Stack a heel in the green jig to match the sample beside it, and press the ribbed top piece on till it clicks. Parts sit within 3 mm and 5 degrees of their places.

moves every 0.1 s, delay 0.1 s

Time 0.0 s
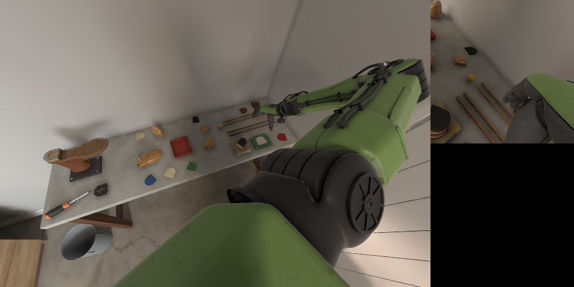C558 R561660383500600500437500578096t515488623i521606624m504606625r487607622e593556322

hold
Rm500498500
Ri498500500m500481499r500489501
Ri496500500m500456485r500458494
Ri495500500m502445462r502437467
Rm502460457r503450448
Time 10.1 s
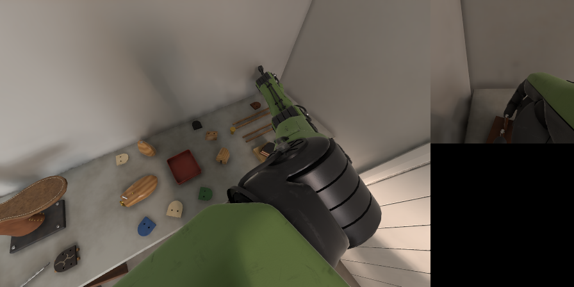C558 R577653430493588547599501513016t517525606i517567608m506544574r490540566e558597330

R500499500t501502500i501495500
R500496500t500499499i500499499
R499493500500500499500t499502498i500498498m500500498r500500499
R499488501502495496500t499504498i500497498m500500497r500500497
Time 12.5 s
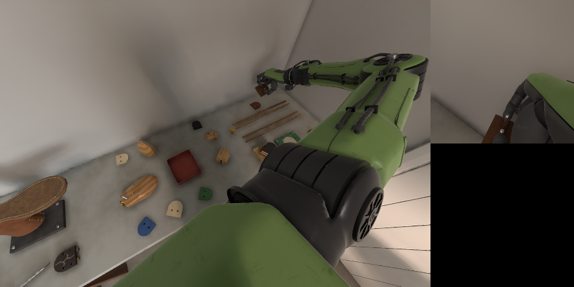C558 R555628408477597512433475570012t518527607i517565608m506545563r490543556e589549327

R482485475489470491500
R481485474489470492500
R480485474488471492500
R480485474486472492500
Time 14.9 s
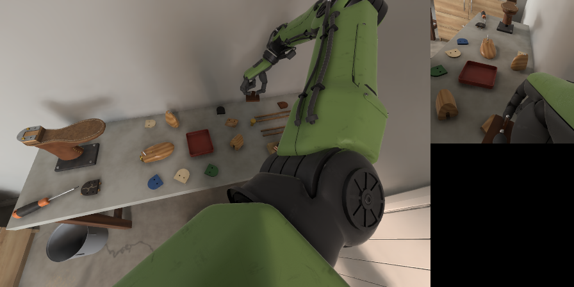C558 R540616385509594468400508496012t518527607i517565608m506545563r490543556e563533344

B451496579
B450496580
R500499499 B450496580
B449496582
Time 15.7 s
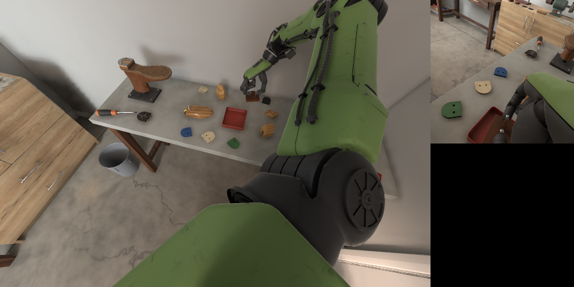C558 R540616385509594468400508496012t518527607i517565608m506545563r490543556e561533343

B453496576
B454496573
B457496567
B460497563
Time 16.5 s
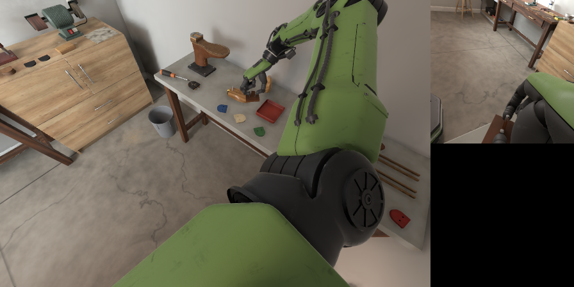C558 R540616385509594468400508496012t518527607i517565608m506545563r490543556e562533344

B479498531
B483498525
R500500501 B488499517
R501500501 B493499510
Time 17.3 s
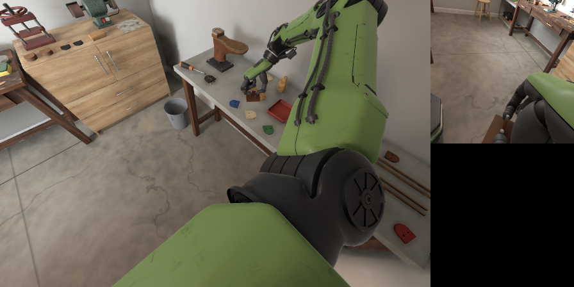C558 R541616385509594468400508496012t518527607i517565608m506545563r490543556e564533343

R501500499t498503498 B500499464
R502500499 B500499454
B500499445
B500499437
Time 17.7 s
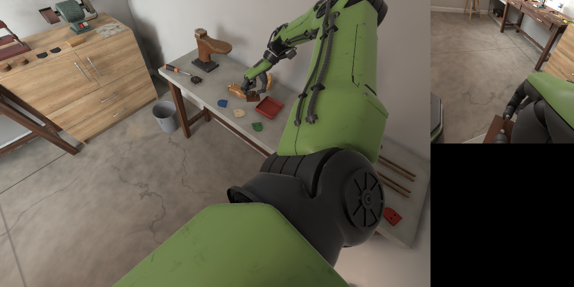C558 R541617385509594468400508496012t516528607i517565608m506545563r490543556e565533342

R501499499500501500500 B500499431
B499499426
B499499423
B499499420
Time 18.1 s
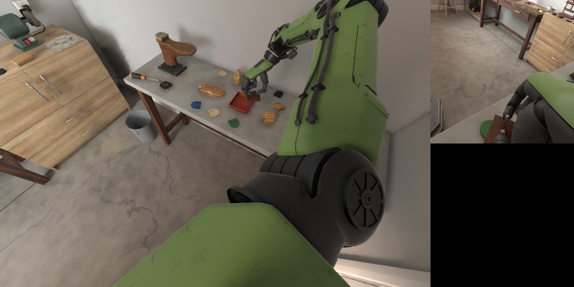C558 R541617384508594468400508497012t516528607i517565608m506545563r490543556e567533341

B499499421
B499499422
R500500500 B499499425
B499498429
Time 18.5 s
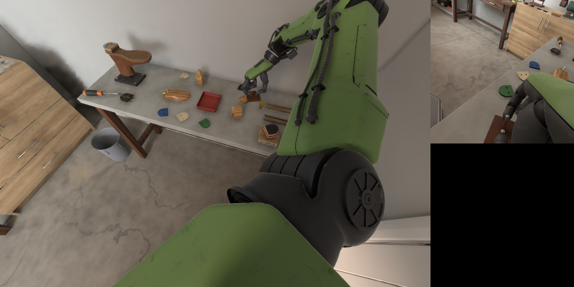C558 R541617385508594468400508497012t516528607i517565608m506545563r490543556e563533343

B499498435
B499498443
R498499500t501503498 B499498451
B499498459
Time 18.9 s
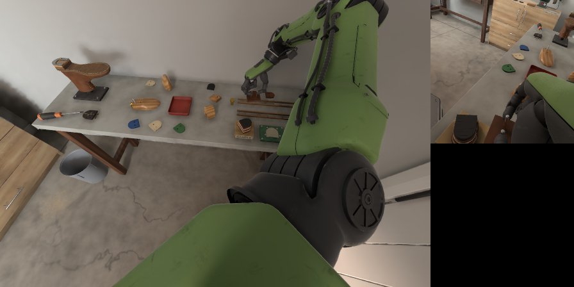C558 R541617385508594468400508497012t516528607i517565608m506545563r490543556e565533342

B499498469
B499498480
R498500499500499500500 B499498491
hold
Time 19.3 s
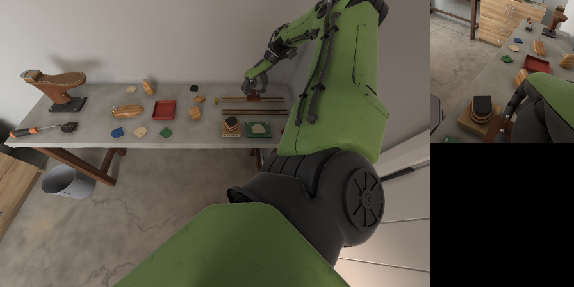C558 R541617385508594468400508497012t517528607i517565608m506545563r490543556e563533343

R498499500
hold
hold
R500500500
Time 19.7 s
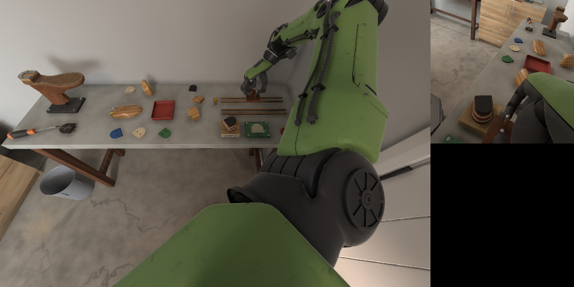C558 R541616385508594468400508496012t517528607i517565608m506545563r490543556e563533343

hold
hold
R500501500 B500500500
R500506500e500506500
R500513500e500514500
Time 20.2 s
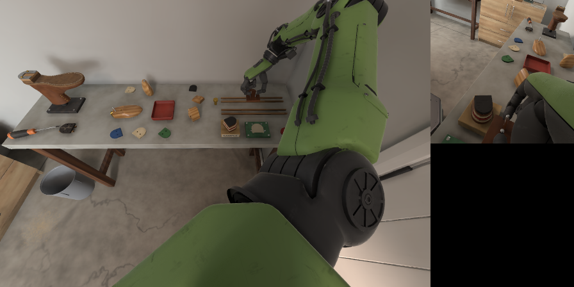C558 R541617385509594468400508496012t517528607i517565608m506545563r490543556e563534344

R500521500e500520500
R500526500e500523500
R500526500e500523500
R499525501e500522500
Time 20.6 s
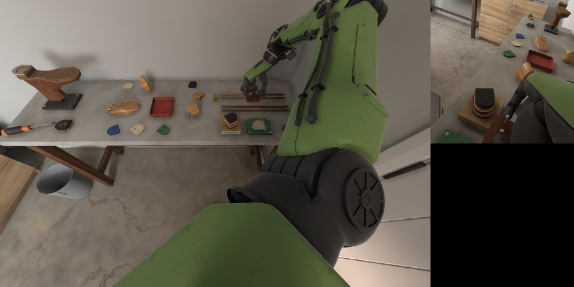C558 R541617384509594468400508496012t517528607i517565608m506545563r490543556e563533344

R499523501e500522500
R500522501e500522500
R500522501e500522500
R500519501e500521500
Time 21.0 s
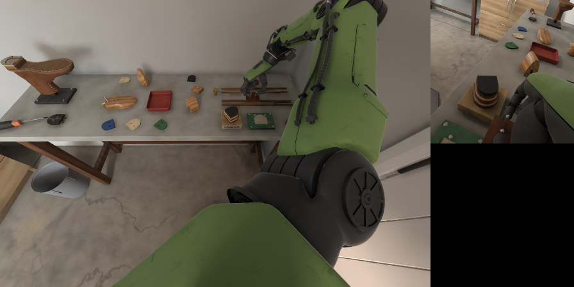C558 R541618384509594468400508497012t517528607i517565608m506545563r490543556e563533344

R499511501e500516500
hold
hold
R500500499
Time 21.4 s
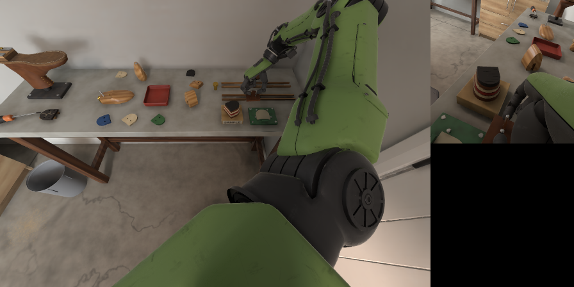C558 R541616385508594468400508496012t517528607i517565608m506545563r490543556e563533343

hold
hold
R500499500
R500492499e500493500
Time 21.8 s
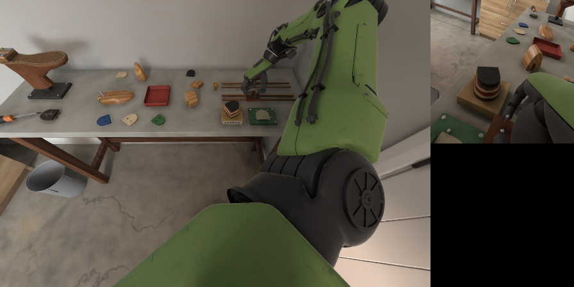C558 R541616385508594468400508496012t517528607i517565608m506545563r490543556e563533343

R500484499e500483500
R500478499e500478500
R500478499e500478500
R500481500e500480500
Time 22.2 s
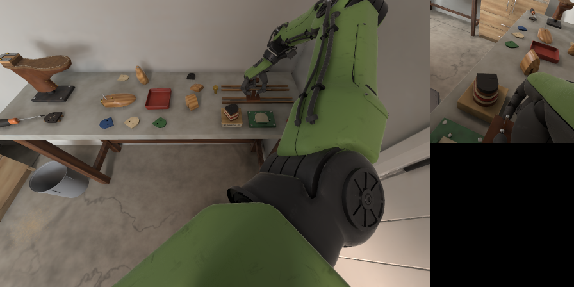C558 R541616385508594468400508496012t517528607i517565608m506545563r490543556e563533344

R500488500e500488500
hold
hold
hold
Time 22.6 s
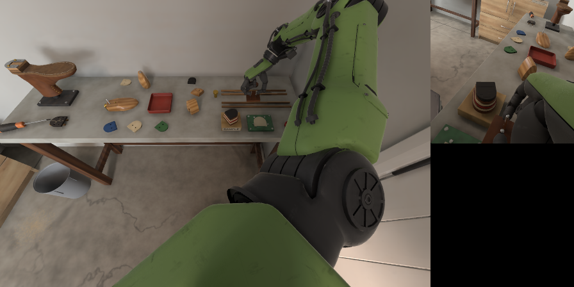C558 R541616385508594468400508496012t517528607i517565608m506545563r490543556e563533344

R499500500
hold
R502500497499500501500
R506500493497499502500
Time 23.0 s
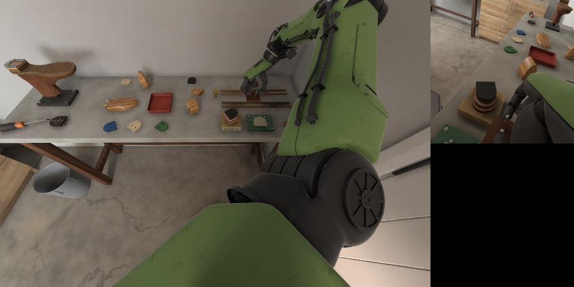C558 R541616384508594468400508496012t517528607i517565608m506545563r490543556e563533343

R511501486495499503500
R515504480492498505500
R517509476492498506500
R517514476494498506500
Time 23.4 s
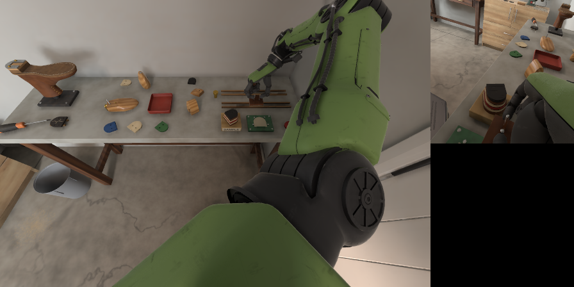C558 R545617379504592461400502494012t517528607i517565608m506545563r490543556e566535342

R515518478497499504500
R511523482500499502500
R507523487503500501500
R503521493503500499500
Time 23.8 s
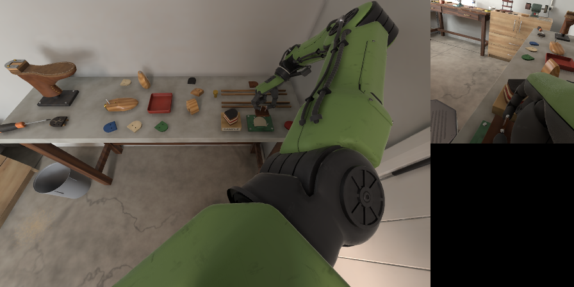C558 R551625369499590457400495492012t517528607i517565608m506545563r490543556e572540340

R501517497503500498500
R500513499503500498500
R500509499502501499500
R499505500502501500500
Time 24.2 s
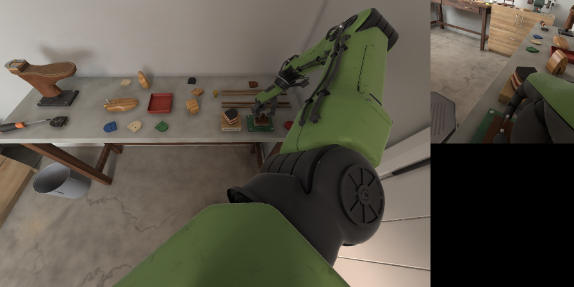C558 R552633367501592461400498492012t517528607i517565608m506545563r490543556e573542339

R499503501
R499503500501500499500
R500503500t498503498i501493497
R500503499501500499500
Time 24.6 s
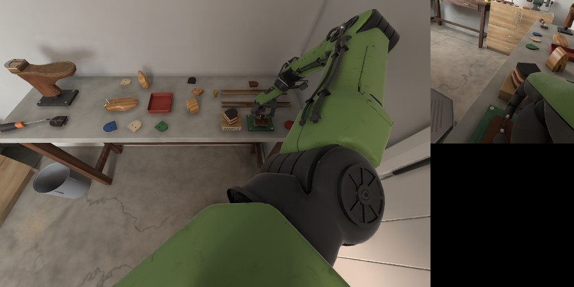C558 R552635367501593463400498493012t517528607i517565608m506545563r490543556e574542339

R499504499501500500500
R499505500501500500500
R500503501501500499500
R500501501
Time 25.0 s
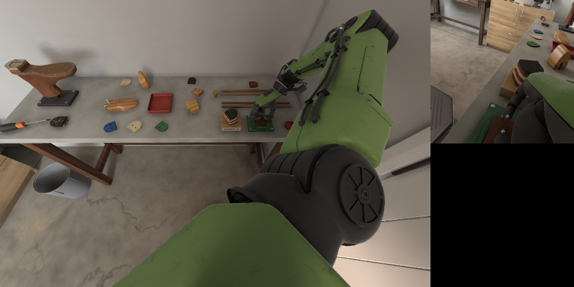C558 R552637367502593464400499493012t516528606i517565608m506545563r490543556e574543339

hold
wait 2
Rt500501499i501496499
Rt500499500i500499500
R500497500499500501500t500498500i500502500
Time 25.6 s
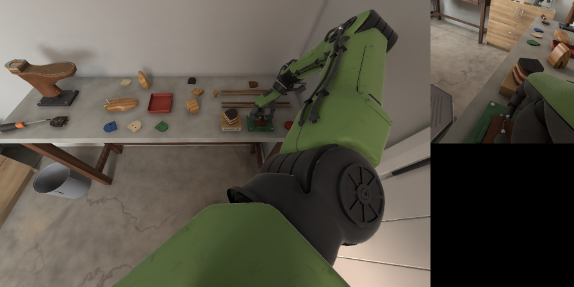C558 R552637367503594465400500493012t516528607i518565608m506545563r490543556e574543339

R499493500498499502500t499497500i499503500
R497485503499499505500t499496501i499504500
R493477506500499508500t499493500i499508499m500499503r500499502
R483472512507500515500t499487506i498515506m500499507r500499505
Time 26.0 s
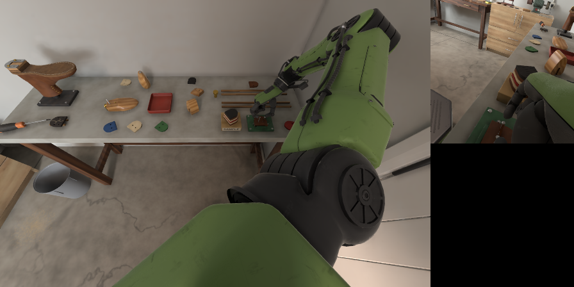C558 R551633368498593464400495492019t515523607i517569608m506545563r490543556e574542339

R473469518515501521500t498487510i499512509m500498507r500499505
R464470519519502522500t499491508m500500506r500499505
R458474519521503521500i500504504m500500505r500499505
R454478518521505520500t500498502r500499504
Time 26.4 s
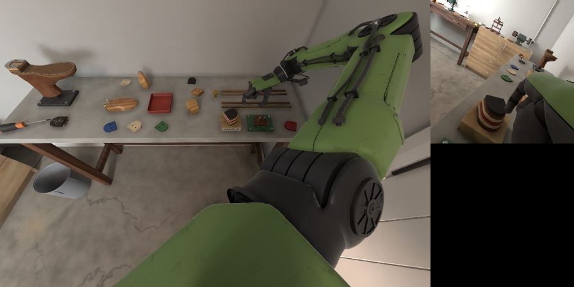C558 R534619378467594489407466489039t514509616i515584617m506543572r490541563e584542332

R452481516521508520500t501499501r500499503
R451484514520511520500m500500501
R450487512518515521500
R451491510514519522500
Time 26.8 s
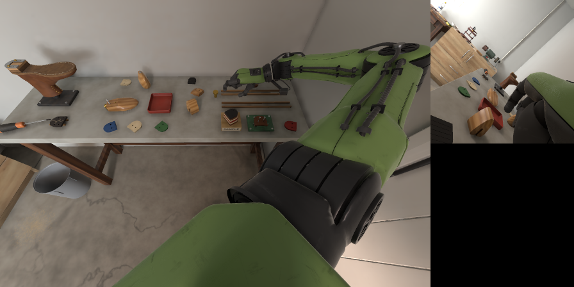C558 R515611385445582519416447488041t515508617i515585618m506543574r490540566e590550326

R451494508510521522500
R451496506506523521500
R451498504502524521500
R451500502497524519500
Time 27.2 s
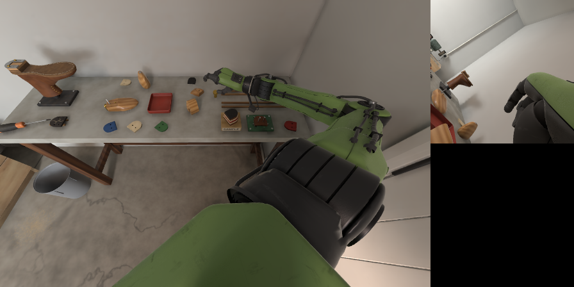C558 R491607389434555551439421507041t515508617i515585618m506543574r490540566e588587314

R450502501492524517500
R450503499488524514500
R446503497484522511500e416562472
R444505495481518506500
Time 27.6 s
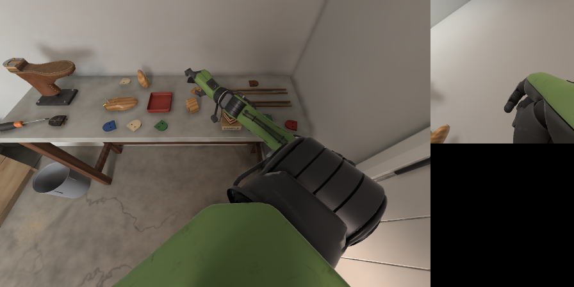C558 R470607390443552564465414538041t515508617i515585618m506543574r490540566e560619303

R443506494478513501500
R443508492477508495500
R444508489476503491500
R444510485477497486500
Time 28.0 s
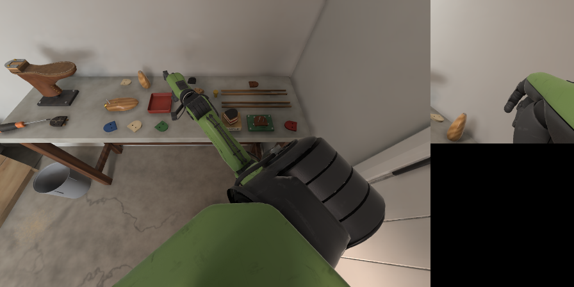C558 R446611387454573550468434568041t515508617i515585618m506543574r490540566e521627299

R445510483478492482500
R448509481480488480500
R453507479481486479500
R457506478483484479500
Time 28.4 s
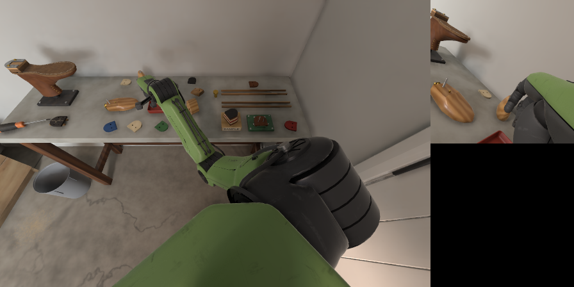C558 R427615379471593523446464576041t515508617i515585618m506543574r490540566e499619303

R461504477486483480500
R471503480489485484500
R480502485492489489500
R490501492496494494500
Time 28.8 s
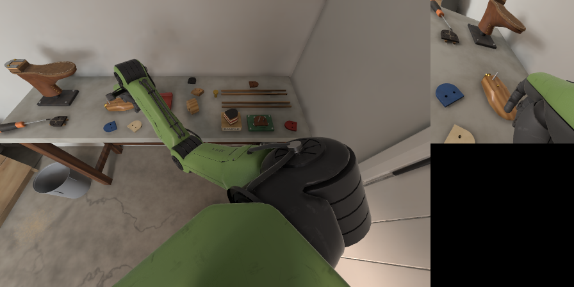C558 R413617370495600500424496565041t515508617i515585618m506543574r490540566e481605308

R497500497
hold
R500500499500500500500
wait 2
R500505500e500505500
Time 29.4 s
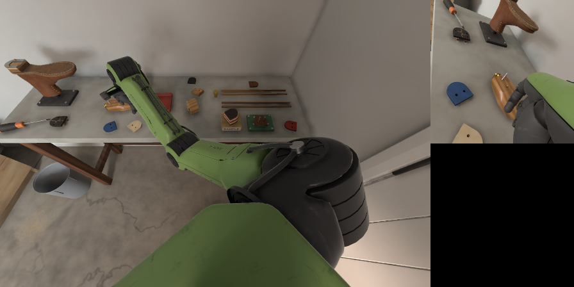C558 R411617368498600497422500562041t515508617i515585618m506543574r490540566e478601309

R500513500e500513500
R500520500e500520500
R500522501e500522500
R500520501e500521500
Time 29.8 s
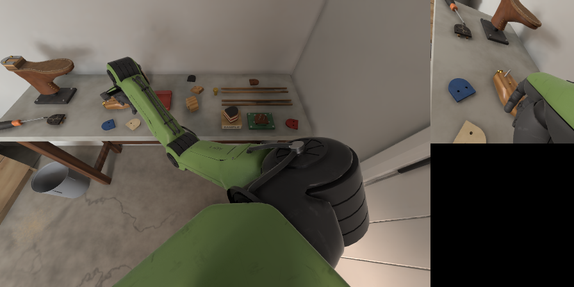C558 R411618368498600497422500562041t515508617i515585618m506543574r490540566e478602309

R500514500e500516500
hold
hold
hold
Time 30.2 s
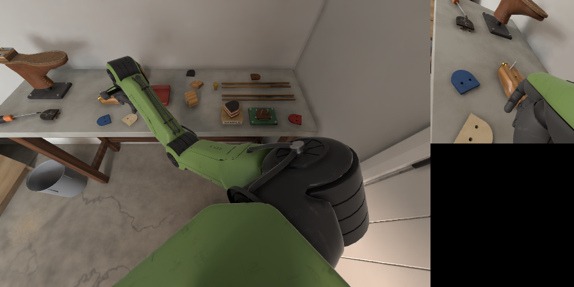C558 R411617368498600497422500562041t515508617i515585618m506543574r490540566e478601309

hold
R500501500
R498502499
R494506495499499501500
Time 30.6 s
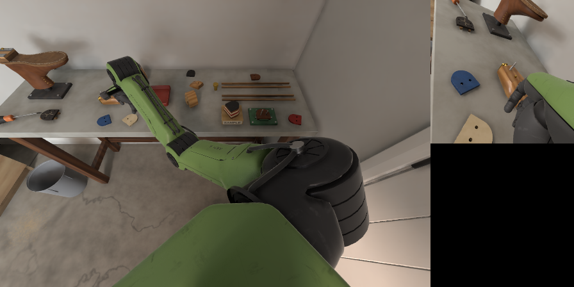C558 R411617368498600497422500562041t515508617i515585618m506543574r490540566e478601309

R490511492499498501500
R492520493
R495525496
R498524498
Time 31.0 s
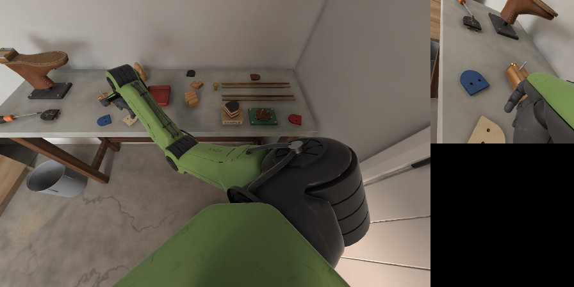C558 R408624366497600496421500561041t515508617i515585618m506543574r490540566e477602307

R499518499
R500512500
R500506500
R501503500
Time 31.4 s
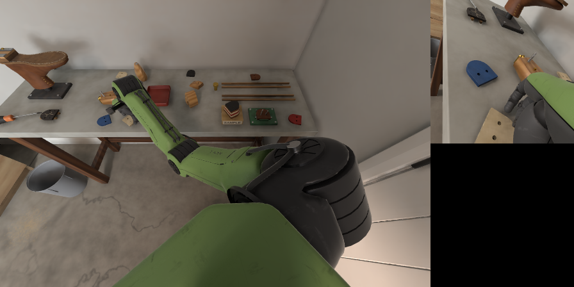C558 R407631365497600496421500561041t515508617i515585618m506543574r490540566e478605305

hold
hold
Ri500500499
R500503500t500505492i500495492
R500506500
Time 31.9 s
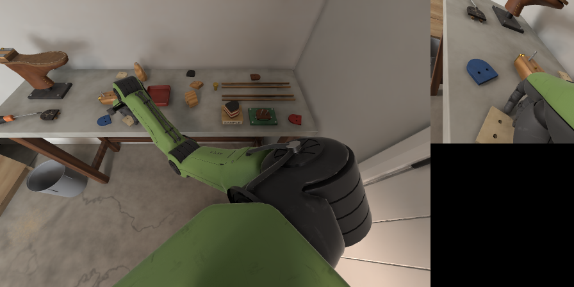C558 R408631365497600496421500561040t515509617i515585617m506543574r490540566e479605305

R500507500t500504493i500495493
R500505500t501504495i501496496
Rt501504497i500500499
R500500500t500501502i500498501
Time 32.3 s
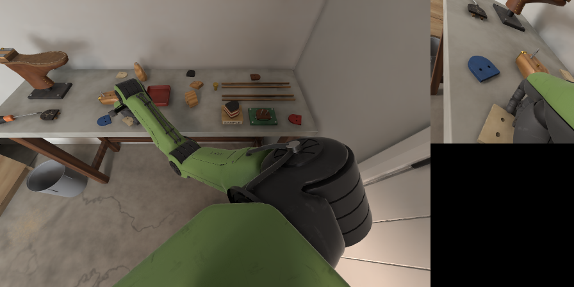C558 R408634365497600496421500561031t516515608i516579608m506543574r490540566e479606305

R500497500t499502503i500495501m500500498r500500498
R500493500m500500497r500500497
R502485502502503504500t500503499i501496498m500500497
R506478506504506508500t501505498i501496497m500500497r500500497
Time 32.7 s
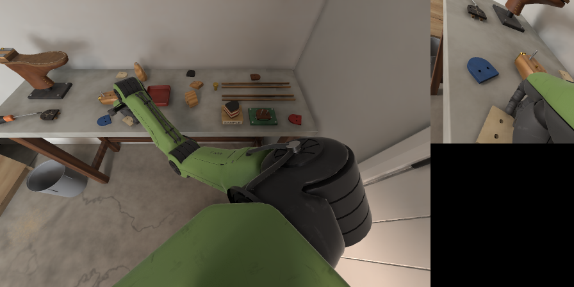C558 R408630366495600497422498562030t515515610i516577610m506543571r490540563e479606305

R517477509506512514500m500500497
R526477511508516520500t500506498i500495498m500500497r500500497
R533477511510518523500t500507498m500500497r500501498
R536474511511517523500i501493498m500500497r500501498
